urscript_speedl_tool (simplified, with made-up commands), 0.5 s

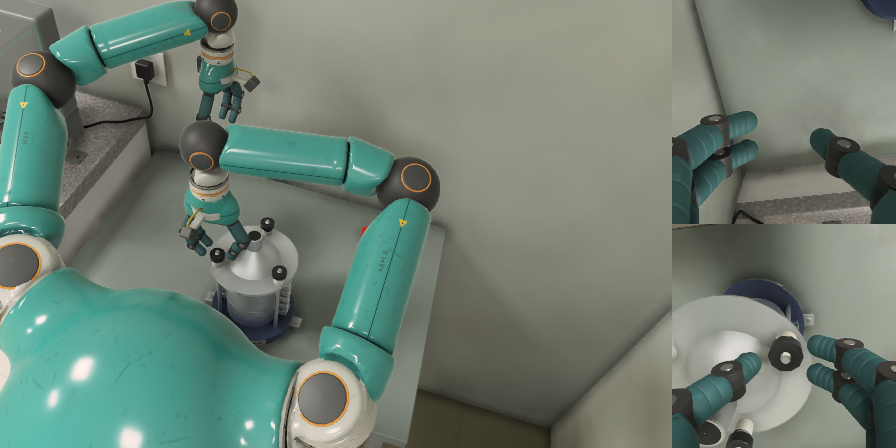R -110 786 628, 4 100 1, -95 4 31, 33, tips 0 -25 145, 12 25 147, -12 24 147. L -143 735 909, 0 100 0, -44 0 -90, 37, tips 0 28 146, 12 -27 146, -12 -26 146. Base. Camera 999, 9 74 67, 99 -12 0

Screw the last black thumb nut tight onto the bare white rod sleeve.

right: speedl(in_tool([0.000, 0.000, 0.020, 0.01, 0.00, -0.75]), a=5)
right: rq_move(190)
right: set_thumb([0.000, -0.002, 0.000])
right: set_index([0.000, 0.000, 0.000])
right: set_middle([0.000, 0.000, 0.000])
left: speedl(in_tool([0.000, 0.000, 0.000, 0.00, 0.00, 0.00]), a=5)
left: rq_move(180)
left: set_thumb([0.000, 0.000, 0.000])
left: set_index([0.000, 0.000, 0.000])
left: set_middle([0.000, 0.000, 0.000])
set_base([0.000, 0.000, 0.000])
